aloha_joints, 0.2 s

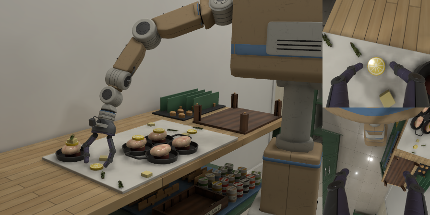R joints 158 -16 -116 79 -47 72 108, 282 29 536, 0 0 -100, 0 100 0, 126, tips 0 -74 146, 0 74 147. L joints -44 71 -79 62 7 10 -3, -311 622 38, -46 0 -89, 1 100 0, 64, tips 0 40 146, 0 -40 147. Torso joints 704. Base. Camera -1359 -125 544, 88 42 -24, 43 -90 0
[-0.774, 1.233, -1.380, 1.074, 0.120, 0.167, -0.047, 0.50, 0.000, 0.040, 0.146, 0.000, -0.040, 0.147, 2.763, -0.273, -2.028, 1.374, -0.823, 1.263, 1.890, 1.00, 0.000, -0.074, 0.146, 0.000, 0.074, 0.147, 0.704, 0.000, 0.000, 0.000]

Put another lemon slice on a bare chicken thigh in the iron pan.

[-0.753, 1.209, -1.378, 1.037, 0.099, 0.179, -0.054, 0.40, 0.000, 0.031, 0.146, 0.000, -0.031, 0.147, 2.763, -0.273, -2.028, 1.374, -0.823, 1.263, 1.890, 1.00, 0.000, -0.074, 0.146, 0.000, 0.074, 0.147, 0.704, 0.000, 0.000, 0.000]
